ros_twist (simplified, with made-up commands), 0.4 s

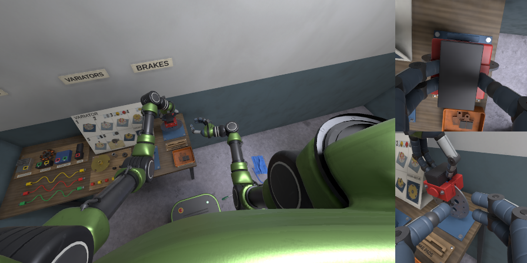R 558 -121 227, 78 55 -28, 58 -82 0, 25, tips 0 -22 145, 12 21 147, -12 21 146. L 667 18 200, 18 3 -98, 2 -100 -3, 37, tips 0 25 143, 12 -29 146, -12 -29 146. Base. Camera 92 -18 952, 48 -13 -87, -26 -97 0

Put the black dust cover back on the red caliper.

right_twist: {linear: {x: 0.003, y: 0.000, z: -0.001}, angular: {x: 0.00, y: 0.00, z: 0.00}}
right_gripper: {position: 0.025}
right_thumb: {thumb_x: 0.000, thumb_y: 0.000, thumb_z: 0.000}
right_index: {index_x: 0.000, index_y: 0.000, index_z: 0.000}
right_middle: {middle_x: 0.000, middle_y: 0.000, middle_z: 0.000}
left_twist: {linear: {x: 0.003, y: 0.000, z: 0.031}, angular: {x: 0.00, y: 0.00, z: 0.00}}
left_gripper: {position: 0.022}
left_thumb: {thumb_x: 0.000, thumb_y: 0.000, thumb_z: 0.000}
left_index: {index_x: 0.000, index_y: 0.000, index_z: 0.000}
left_middle: {middle_x: 0.000, middle_y: 0.000, middle_z: 0.000}
cmd_vel: {linear: {x: 0.000, y: 0.000}, angular: {z: 0.000}}
